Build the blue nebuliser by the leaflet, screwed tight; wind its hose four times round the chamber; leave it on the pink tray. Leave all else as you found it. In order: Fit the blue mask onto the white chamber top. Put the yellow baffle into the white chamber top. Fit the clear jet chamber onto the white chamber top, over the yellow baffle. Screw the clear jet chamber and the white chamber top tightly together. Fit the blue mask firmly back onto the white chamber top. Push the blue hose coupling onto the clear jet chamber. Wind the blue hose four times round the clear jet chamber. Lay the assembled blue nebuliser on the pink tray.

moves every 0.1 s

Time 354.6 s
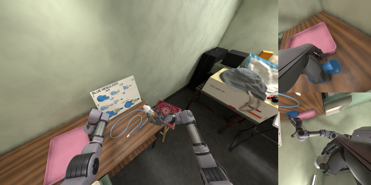C544 R517626334427443538444519420027t512526624i522566625m505569625r488543556l472540551e584644256 L403688337505596527579479558029t515484624i523424626m505457574r489460566l473462560e445616263 E487544

hold
L501500500502496498500
L501500500503493496500
L500501500504491495500
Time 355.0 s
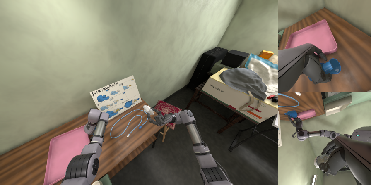C544 R517626334427443538444519420027t513526624i522566625m505569625r488543556l472540551e584644256 L404688337507595530574475562029t515484624i523424626m505457574r489460566l473462560e444616263 E487544

L500500501504492495500
L500500501504491495500
L501501500503492495500
L500501500502495496500
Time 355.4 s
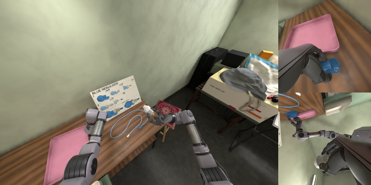C544 R517626334427443538444519420027t513526624i522566625m505569625r488543556l472540551e584644256 L404689337509593536564467569029t515484624i523424626m505457574r489460566l473462560e443616263 E487544

L500500500
hold
Lt500498500i500502500
Lt500495500i500505500
